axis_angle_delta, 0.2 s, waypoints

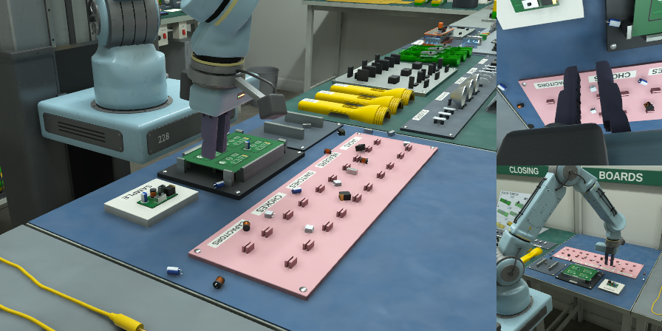R 454 -256 81, -12 1 -99, -5 100 1, 15. Base. Camera 839 -766 319, -50 78 -38, 84 54 0

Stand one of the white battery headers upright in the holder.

position: 5.2 0.0 -0.8; rotation: -0.11 0.92 0.38 9.2
base: 0.0 0.0 0.0
